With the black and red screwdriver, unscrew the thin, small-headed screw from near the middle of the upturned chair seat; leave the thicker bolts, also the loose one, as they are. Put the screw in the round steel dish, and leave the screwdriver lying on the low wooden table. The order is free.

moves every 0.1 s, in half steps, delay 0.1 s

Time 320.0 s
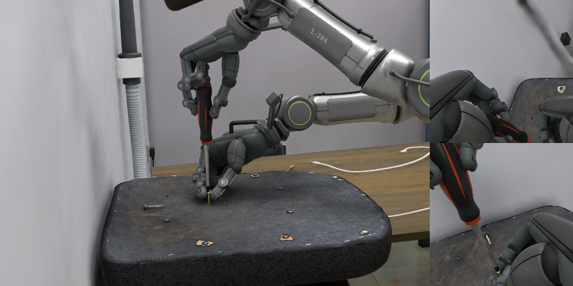C513 R490599579469564430408497538003t519541649i519568650m505557643r489548570l475548563e614560630 L491558579483598493579509439018t517462648i528428649m506425649r488449567l474450560e587546536

Rt500510498
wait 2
Rt501508498
R503496503t501512497
Rt501513496
Rt501515495
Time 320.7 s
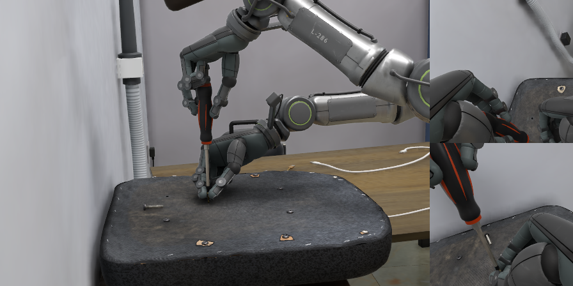C513 R491599579469564430408497538000t520548648i519568651m505557643r489548570l475548563e614560630 L491558579483598493579509439018t517462648i528428649m506425649r488449567l474450560e587546536

Rt500515494
hold
Rt499514494
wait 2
R504496505
R506496504
R508494503
R508494503t498501500
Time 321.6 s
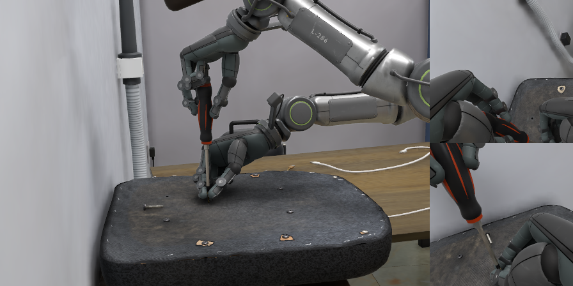C513 R491599579469564430408497538000t519551647i519570651m505558643r489548570l475548563e615561630 L491558579483598493579509439018t517462648i528428649m506425649r488449567l474450560e587546536

R508494503
hold
Rt498502499
hold
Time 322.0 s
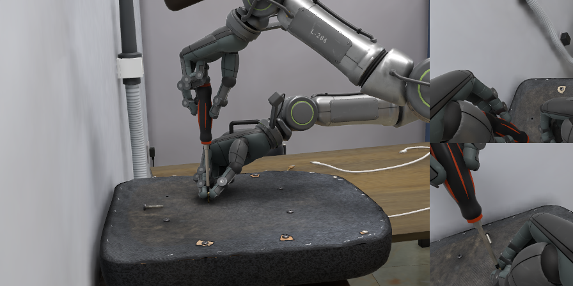C513 R491599579469564430408497538000t518550647i519571651m505558643r489548570l475548563e616563630 L491558579483598493579509439018t517462648i528428649m506425649r488449567l474450560e587546536

Rt499502499
hold
hold
L503498501
hold
hold
hold
hold
Rt500506498
L503498501
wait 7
L503500501
L500502500
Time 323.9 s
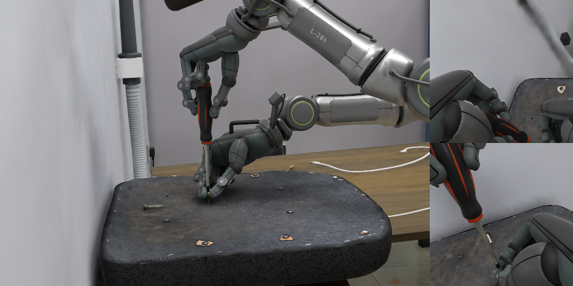C513 R492599579469564430408497538000t518551647i519572651m505558643r489548570l475548563e616563630 L491558579483598493579509439018t517462648i528428649m506425649r488449567l474450560e587546536

L500504500498500501500
hold
hold
Rt501511495
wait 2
Rt502516493
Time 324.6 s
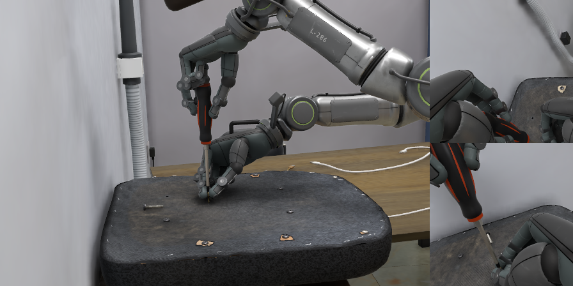C513 R492599579469564430408497538000t519553645i519573651m505559644r489548570l475548563e616563630 L490558579483598492579509439018t517462648i528428649m506425649r488449567l474450560e587545536

hold
Rt502516493
R501496504
hold
Rt500514494
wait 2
R502498506
R505500507
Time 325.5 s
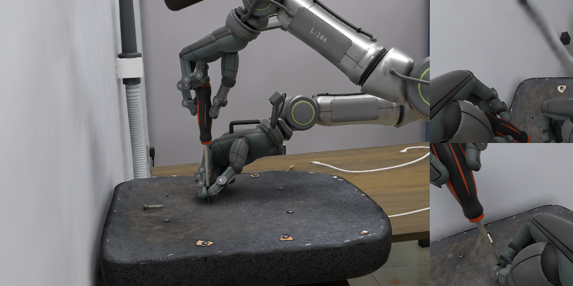C513 R492599579469564429408497538000t521555645i518573652m505559644r489548570l475548563e616563630 L491558579483598492579509439018t517462648i528428649m506425649r488449567l474450560e587545536

R506500509
R506500509
R505500507
hold
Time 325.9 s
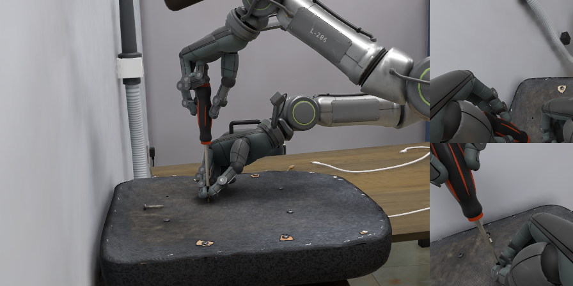C513 R492599579469564429408497538000t521556645i518575652m505559644r489548570l475548563e616564630 L490558579483598492579509439018t517462648i528428649m506425649r488449567l474450560e587545536

hold
R506498504
hold
R506498504
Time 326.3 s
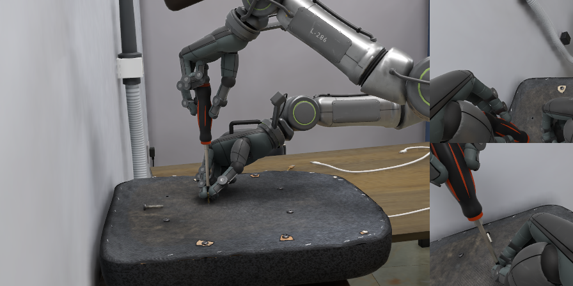C513 R493599579469564430408497538000t521557644i518575652m505559644r489548570l475548563e617564630 L490558579483598492579509439018t517462648i528428649m506425649r488449567l474450560e587545536

hold
R505498502
hold
L503502501
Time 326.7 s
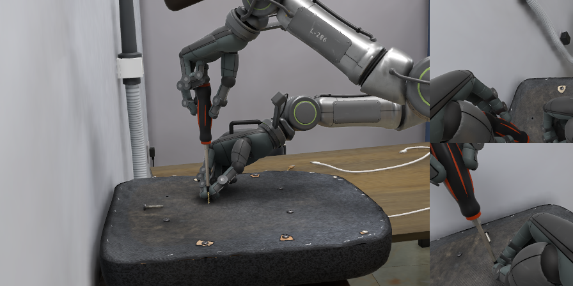C513 R493599580469564430408497538000t521560643i518576652m505559644r489548570l475548563e617565631 L490558579483598492579509439018t517462648i528428649m506425649r488449567l474450560e587545536

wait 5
Rt500504498i501495499
Rt500502499i500498499m500499500
Rt500499500i500501500m500499500 L502502499
Rm499500500
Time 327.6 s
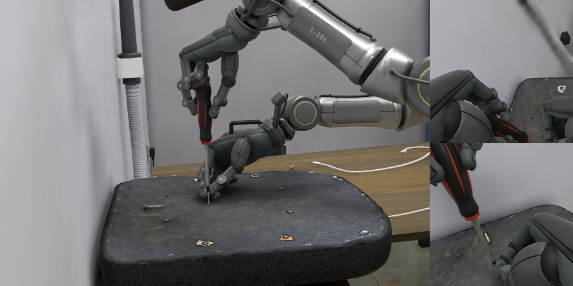C513 R493599580469564430408497538000t520563642i518575652m505559644r489548570l475548563e617566631 L491558579483598492579508439018t517462648i528428649m506425649r488449567l474450560e587545536

Rt500498500i500501500m500500499
Ri500501500
Rt499492502i500500499m502491486r500500502l500499502
Rt498480505i500500498m502488472r500501504l500499504
Rt498473506i500502497m502491463r500500505l500499504
Rt498481505i500500497m501498464r499501504l501499503
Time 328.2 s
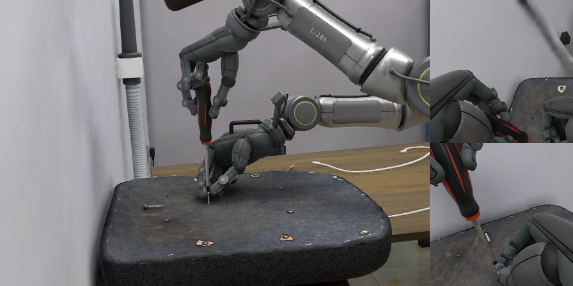C513 R493599580469564430408497538000t520556643i518577651m506552631r489548572l475547565e617565631 L490558579483598492579508439018t517462648i528428649m506425649r488449567l474450560e587545536

R504496499m500503475r499500502l500500502
Ri500498499m500502489r500500503l500500502
Rt500499500i500498499m500500496l500500502 L502502499
Ri500497499m500499497r500500502l500500502
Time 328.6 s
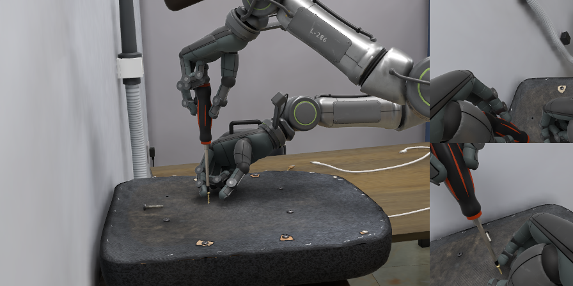C513 R493599579469564430408497538010t518537648i518578648m507551594r488548577l474546569e617565630 L490558579483598492579508439018t517462648i528428649m506425649r488449567l474450560e587545536

R503496501i499497500
R498496501m500500498l500500501
R492494501i500497500m500501498 L503502501
R487494501503498501500i500497500
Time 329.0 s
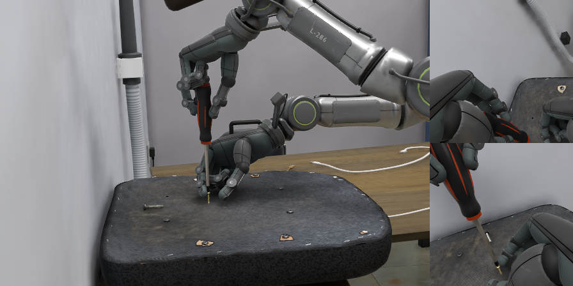C513 R492599579469564430408497538009t518536648i518576649m507550591r488548578l474546570e617565631 L490558579483598492579508439018t517462648i528428649m506425649r488449567l474450560e587545536

R487494501
R493496503i500501501m500501499
R499496503500500500500
hold
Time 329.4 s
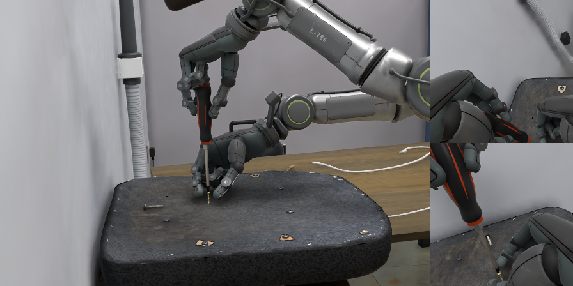C513 R490599579469565430407496537009t518536648i518575649m507551589r488548578l474546571e614559630 L490558579483598492579509439018t517462648i528428649m506425649r488449567l474450560e587545536

R504496500
hold
Rt500501500i500498500
Rt499504500i500495500
Ri500494500
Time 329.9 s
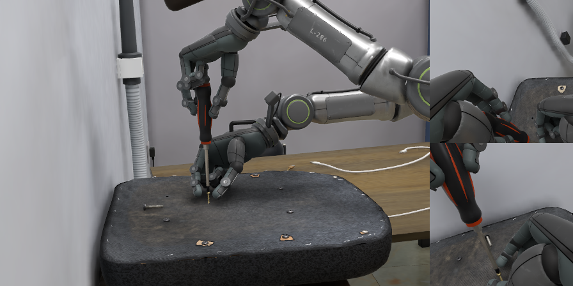C513 R490599579469564430407496537010t518536648i518576649m507552588r488548578l474546571e613558630 L490558579483598492579508439018t517462648i528428649m506425649r488449567l474450560e587545536

Rt500504500i501494500
Rt500504500i501494500
Rt500504500i500494500
Rt500504500i500494500
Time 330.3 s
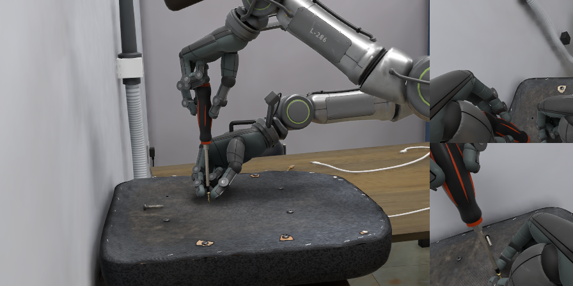C513 R490599579469564430407496537002t518541648i519568650m507552589r488548578l474546571e613558630 L490558579483598492579508439018t517462648i528428649m506425649r488449567l474450560e587545536

Rt500504500i501494500
Rt500504500i500498499
Rt500503499i501494498m500500499
Rt501506498i501492497m500500496r500500497l501501497
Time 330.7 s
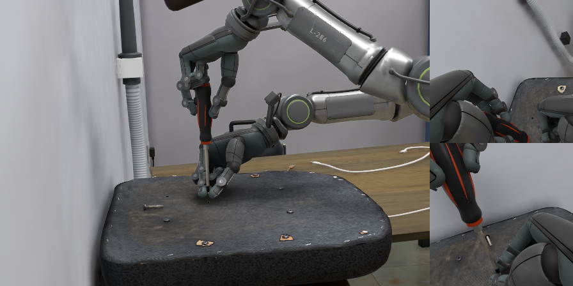C513 R490599579469564430407496537000t518544648i519564650m507552589r488548578l474546571e613558630 L490558579483598492579508439018t517462648i528428649m506425649r488449567l474450560e587545536

Rt501507497r500500496
Rt501509497i502492497m500500496l501501497
Rt500510497i501492497m500500496r500500497l501501497
Ri501492497m500500496r500500497
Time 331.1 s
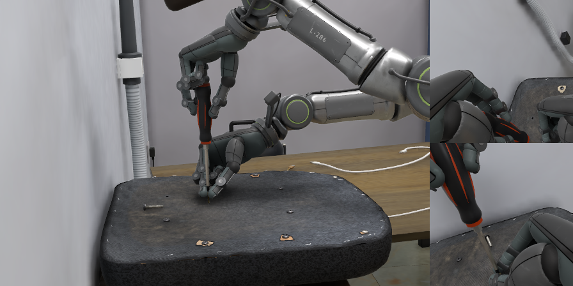C513 R489599579469564430407496537000t518544648i520562650m507552585r488548575l475547568e613558630 L490558579483598492579508439018t517462648i528428649m506425649r488449567l474450560e587545536

Rt500509497i501492497m500500496r500500497l500501497
Rm500500496r500501497l500500497
hold
Rm500500497r500501497l500501497
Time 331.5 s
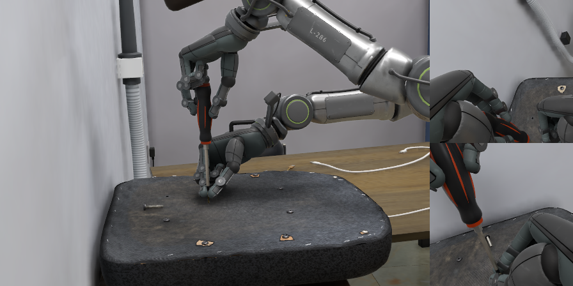C513 R489599579469564430407496537000t518544648i520562650m507552579r488548571l475548564e613558630 L490558579483598492579508439018t517462648i528428649m506425649r488449567l474450560e587545536

Ri501492497m500501497r500501497
hold
R505496502
Rm500501499r499502499l500501499
R504496505
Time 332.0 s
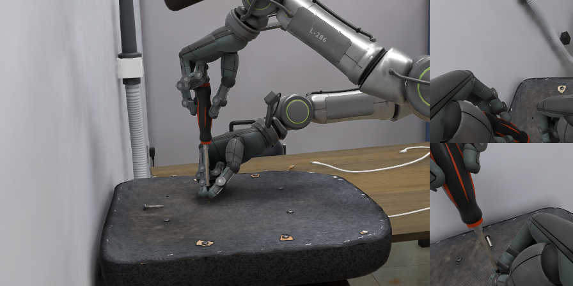C513 R489599579469564430407496537000t518544648i520562650m507553575r489549568l474549561e613558630 L490558579483598492579508439018t517462648i528428649m506425649r488449567l474450560e587545536

hold
hold
hold
R505498507
hold
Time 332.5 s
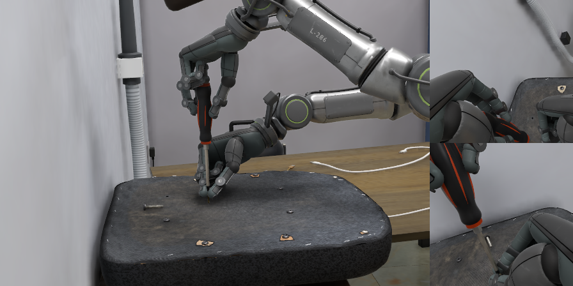C513 R489598579469564430407497537000t518543648i520561649m507554575r488551567l474550560e613557630 L490558579483598492579508439018t517462648i528428649m506425649r488449567l474450560e587545536

hold
R505496507
hold
Ri501495498r500500499
hold
Rt500508498i500496499
R506498509t500503499i500499500
